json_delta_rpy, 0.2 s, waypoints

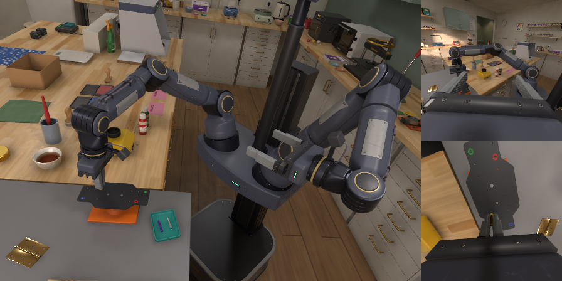R 631 -123 88, 0 0 -100, 80 59 0, 5. L 358 215 341, 7 -100 -7, -100 -6 -3, 110. Camera 848 453 702, -62 -52 -59, -71 69 14

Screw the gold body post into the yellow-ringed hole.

{"right": {"position": {"x": 0.2, "y": 0.7, "z": 0.4}, "rotation": {"roll": 0.0, "pitch": 0.0, "yaw": -29.0}, "grip": 0.00}, "left": {"position": {"x": 0.1, "y": 0.2, "z": 0.0}}}
